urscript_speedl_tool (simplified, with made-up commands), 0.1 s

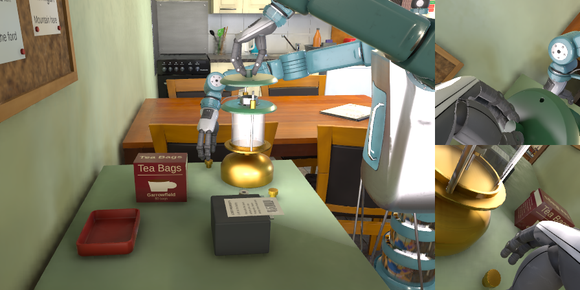R -27 391 1075, 1 100 0, -32 0 -95, 52, tips 15 13 124, 24 80 125, 7 80 125. L 84 125 985, 0 100 0, 100 0 -10, 11, tips 16 -33 124, 24 -59 125, 7 -60 125. Base. Camera 441, 0 32 95, 100 0 0

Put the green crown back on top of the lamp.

right: speedl(in_tool([0.000, 0.000, 0.000, 0.00, 0.00, 0.00]), a=5)
right: rq_move(116)
right: set_thumb([0.000, 0.000, 0.000])
right: set_index([0.000, 0.000, 0.000])
right: set_middle([0.000, 0.000, 0.000])
left: speedl(in_tool([0.009, 0.003, 0.001, 0.00, 0.00, 0.00]), a=5)
left: rq_move(255)
left: set_thumb([0.000, 0.000, 0.000])
left: set_index([0.000, 0.000, 0.000])
left: set_middle([-0.001, 0.011, -0.003])
set_base([0.000, 0.000, 0.00])
